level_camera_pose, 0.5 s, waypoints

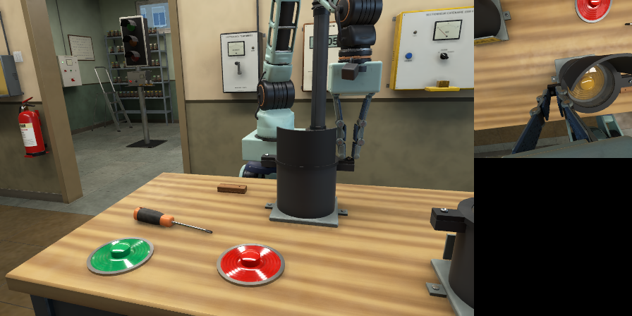R 239 183 661, 0 100 0, -99 0 16, 16. Camera 341, -1 28 96, 100 4 0
R560546415500600500401500516016

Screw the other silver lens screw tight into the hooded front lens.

R560546415500600500448500415016
